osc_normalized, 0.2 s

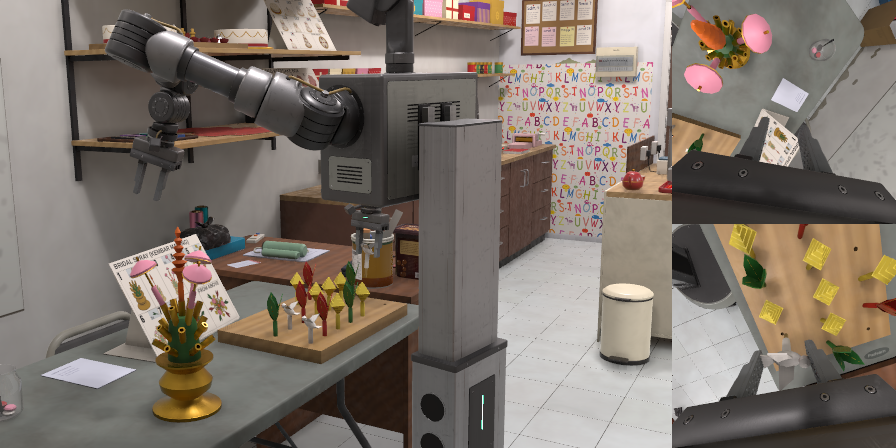R 474 -393 225, 3 10 -99, 100 6 3, 57. L 534 344 496, 28 16 -95, 81 50 32, 41. Base. Camera -1040 1421 769, 66 -73 -19, -74 -67 -2

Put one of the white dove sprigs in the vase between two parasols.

[0.057, 0.157, 0.251, 0.135, -0.011, -0.155, 0.13, 0.000, 0.000, 0.000, 0.000, 0.000, 0.000, 0.26, 0.000, 0.000, 0.000]
